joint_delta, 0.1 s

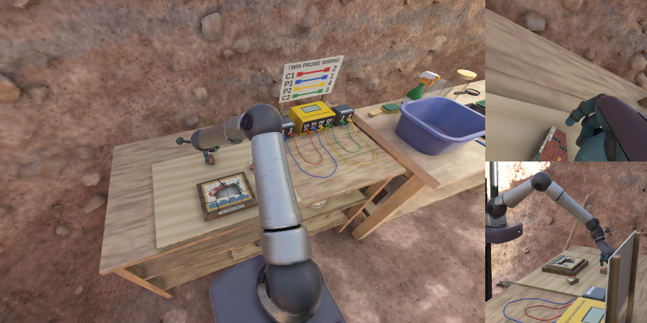R joints 10 62 31 76 95 -40 -90, 715 51 55, 0 0 -100, 91 -42 0, 46, tips 15 5 125, 15 88 126, 7 44 74, -10 40 66, -21 39 60. Torso joints 740. Base. Camera 17 127 783, 62 -23 -75, -34 -94 0

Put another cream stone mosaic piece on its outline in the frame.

R497509495496492505507500t500500500i500501500m500500500r500500499l500500500
